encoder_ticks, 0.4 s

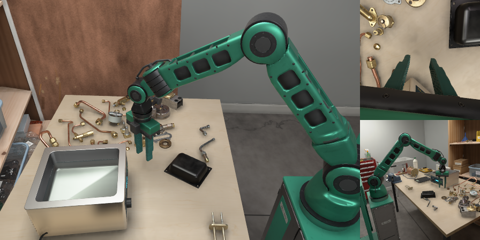R joints 24 37 7 92 4 51 -67, 870 -271 62, 0 3 -100, -72 70 2, 45. Camera 774 502 830, -3 -79 -62, -100 1 4
2325,2473,2133,3091,2097,2630,1281,45

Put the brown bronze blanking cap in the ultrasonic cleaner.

2325,2511,2118,3005,2022,2700,1144,45
